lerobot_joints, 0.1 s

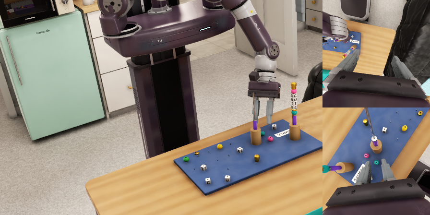R joints -59 78 9 67 -44 44 -37, 377 128 61, 34 -37 -86, -73 -68 0, 32. L joints 32 10 16 113 0 40 -31, 343 364 350, 0 0 -100, 0 100 0, 94. Torso joints 784. Base. Camera 1474 -589 778, -85 30 -43, 39 91 -15
{"right_j1.pos": -59.0, "right_j2.pos": 77.9, "right_j3.pos": 9.4, "right_j4.pos": 67.2, "right_j5.pos": -44.4, "right_j6.pos": 44.1, "right_j7.pos": -36.7, "right_grip.pos": 34, "left_j1.pos": 31.5, "left_j2.pos": 10.4, "left_j3.pos": 16.3, "left_j4.pos": 113.4, "left_j5.pos": -0.2, "left_j6.pos": 39.9, "left_j7.pos": -31.4, "left_grip.pos": 100, "t1.pos": 784.3, "forward.pos": 0.0, "left.pos": 0.0, "turn_left.pos": 0.0}

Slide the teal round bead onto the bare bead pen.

{"right_j1.pos": -59.1, "right_j2.pos": 78.5, "right_j3.pos": 10.0, "right_j4.pos": 66.8, "right_j5.pos": -47.4, "right_j6.pos": 42.8, "right_j7.pos": -35.9, "right_grip.pos": 34, "left_j1.pos": 31.6, "left_j2.pos": 10.4, "left_j3.pos": 16.3, "left_j4.pos": 113.3, "left_j5.pos": -0.1, "left_j6.pos": 39.9, "left_j7.pos": -31.5, "left_grip.pos": 100, "t1.pos": 784.3, "forward.pos": 0.0, "left.pos": 0.0, "turn_left.pos": 0.0}
